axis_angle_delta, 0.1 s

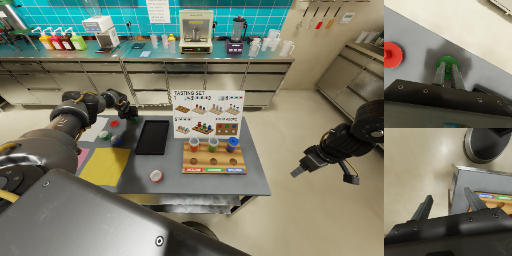R 484 -311 193, 0 0 -100, -63 77 0, 76. L 620 654 26, 34 22 -92, 55 -83 1, 15. Base. Head 20 49. Camera 123 26 704, 62 23 -75, 34 -94 0

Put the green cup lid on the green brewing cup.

right position: 0.1 0.0 0.0
left position: 0.0 0.0 -0.2; rotation: 0.86 -0.50 -0.12 0.2; gripper: 1.2
base: 0.0 0.0 0.0
